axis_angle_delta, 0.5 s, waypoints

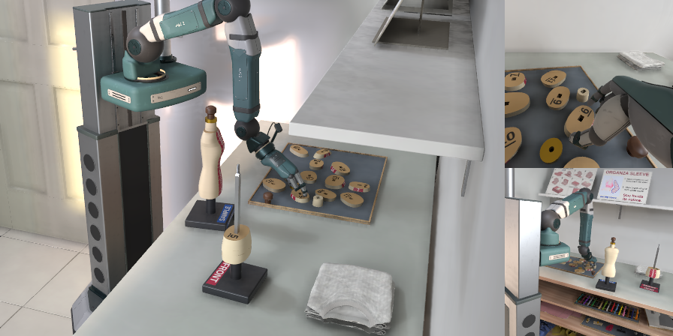R 560 158 39, 18 47 -86, 94 -34 1, 41, tips 15 8 124, 15 84 125, 6 43 74. Base. Camera 1542 -1178 861, -60 68 -42, 74 67 3

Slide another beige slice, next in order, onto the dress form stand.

position: -0.3 0.1 0.4; rotation: -0.67 0.10 0.73 31.7; gripper: 3.8; thumb: 0.0 0.2 0.0; index: 0.0 0.0 0.0; middle: 0.0 0.0 0.0
base: 0.0 0.0 0.0
